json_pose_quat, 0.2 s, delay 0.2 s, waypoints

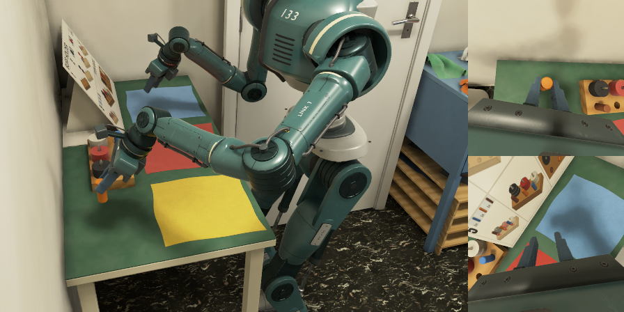R 384 -372 913, 38 -37 -85, -70 -71 0, 34. L 577 118 911, 60 -14 -79, -21 -98 1, 21. Base. Camera 572 1035 1583, -27 -79 -55, -95 30 4
{"right": {"position": [0.384, -0.372, 0.913], "rotation": [0.105, 0.889, -0.366, 0.255], "gripper": 0.034}, "left": {"position": [0.577, 0.118, 0.911], "rotation": [0.041, 0.941, -0.099, 0.322], "gripper": 0.021}, "base": [0.000, 0.000, 0.000]}

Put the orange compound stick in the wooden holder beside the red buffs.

{"right": {"gripper": 0.033}, "left": {"position": [0.540, 0.052, 0.917], "rotation": [0.059, 0.933, -0.153, 0.320], "gripper": 0.016}}
